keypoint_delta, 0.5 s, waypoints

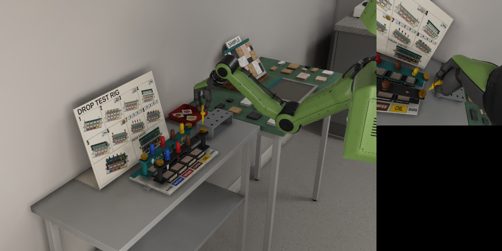R 54 795 1629, 0 100 0, -66 -1 75, 7, tips 15 34 124, 24 54 125, 6 56 125, -10 43 56. Base. Camera 972, 0 47 88, 100 0 0

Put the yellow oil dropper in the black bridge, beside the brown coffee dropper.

R477516443497500507501501491t502512496i498495498m500494497r500500500 B500500500
